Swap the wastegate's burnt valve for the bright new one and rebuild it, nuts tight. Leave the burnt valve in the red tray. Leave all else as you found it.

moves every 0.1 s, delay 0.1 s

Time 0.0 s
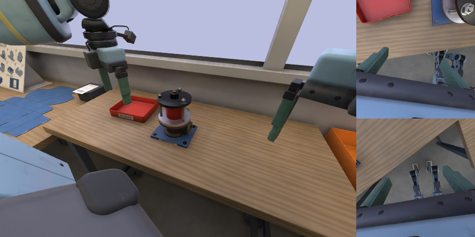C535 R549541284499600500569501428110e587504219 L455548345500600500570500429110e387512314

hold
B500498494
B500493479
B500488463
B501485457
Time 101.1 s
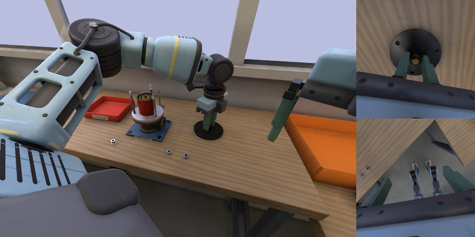C535 R549541284499600500569501428110e587504219 L528586357500600500571499570026e454516341

hold
hold
hold
hold
hold
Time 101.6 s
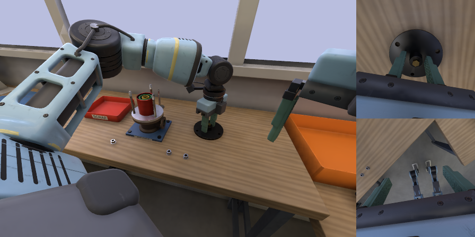C535 R549541284499600500569501428110e587504219 L527588356500600500571500570040e454516341

hold
hold
L500488500
L499475500500500500503
L496463500
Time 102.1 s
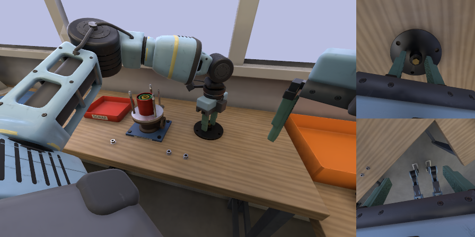C535 R549541284499600500569501428110e587504219 L527582356500600500571500570040e453514340

L490458500500500500510
L481455501
L473456501500500500507
L466459501
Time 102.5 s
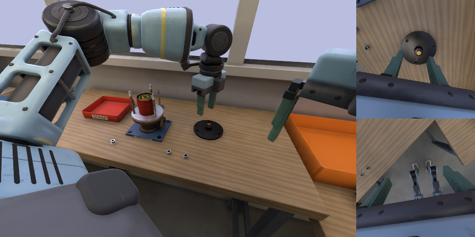C535 R549541284499600500569501428110e587504219 L519563357500600501571499570057e445507337

L461463501500500501507e465495496
L457468501
L454473502500500501507
L451477502
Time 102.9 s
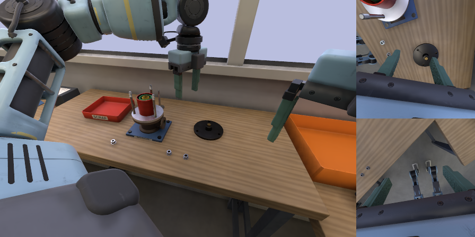C535 R549541284499600500569501428110e587504219 L501549357500600501571500570071e428506335

L449481502
L448488503
L450496503
L461509502e469519494
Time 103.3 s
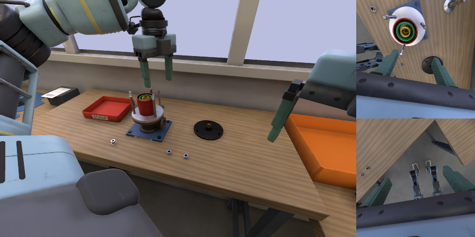C535 R549541284499600500569501428110e587504219 L479543358500600501571499570071e410512332

L475517501
L488512501
L497504500
hold
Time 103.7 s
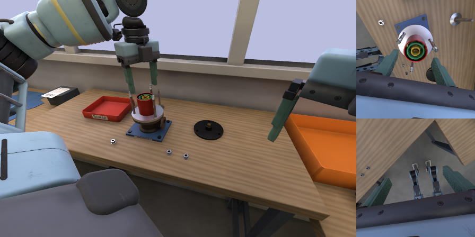C535 R549541284499600500569501428110e587504219 L472548358500600501571500570071e404517331

hold
L500513501
L500525501
L500528500
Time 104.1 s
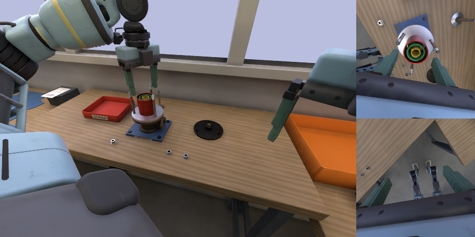C535 R549541284499600500569501428110e587504219 L472553359499600500571500570071e403519332

L500525500
L500519500
L500511500
L500505500
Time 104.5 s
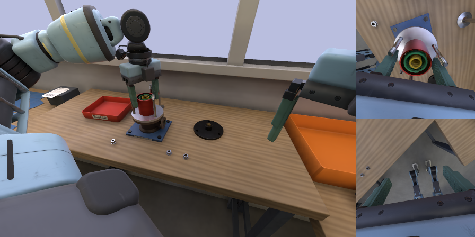C535 R549541284499600500569501428110e587504219 L472562358499600500571500570071e402523332

hold
hold
L500499500500500500460
L500499500500500500460
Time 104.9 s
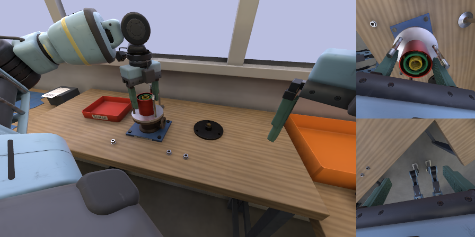C535 R549541284499600500569501428110e587504219 L472562358499600500571500570070e402523332

L500500500500500500460
L500500500500500500490
L500500500500500500490
L500500500500500500490
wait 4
L500495500
L500489500
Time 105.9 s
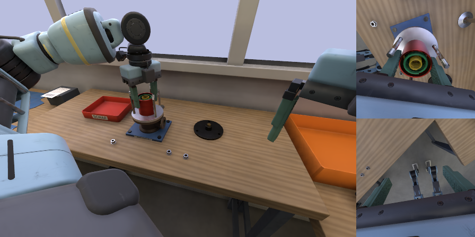C535 R549541284499600500569501428110e587504219 L472562358499600500571500570059e402523332

L501480500
L501473500
L500469499
L500469499
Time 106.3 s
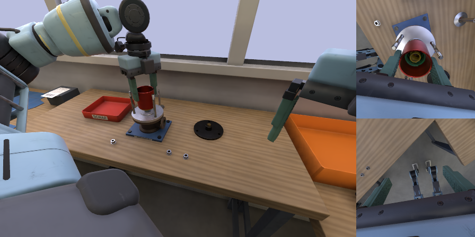C535 R549541284499600500569501428110e587504219 L472552358499600501571500570059e404517331

L500470500
L502469499e508475492
L508467495e511465487
L517468490e516462485
